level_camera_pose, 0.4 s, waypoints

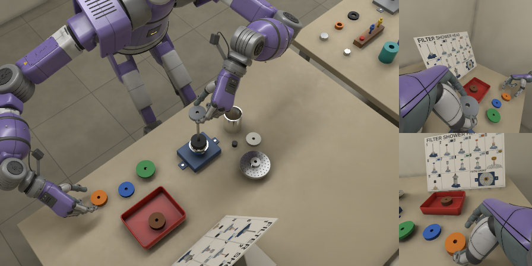R -342 1101 484, 53 76 36, 56 0 -83, 34, tips 15 13 124, 15 81 125, 6 43 74, -10 40 66. L -21 913 652, -64 77 -5, -8 0 100, 26, tips 15 -17 124, 15 -74 125, 7 -44 67, -10 -42 59. Base. Camera 1142, -2 84 54, 100 2 0
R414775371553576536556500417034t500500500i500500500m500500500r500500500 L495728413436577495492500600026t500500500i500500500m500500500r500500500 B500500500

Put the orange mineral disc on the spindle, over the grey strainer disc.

R417777373553577536556500417034 L495729413436577495492500600012t500494499i501506499m500500501
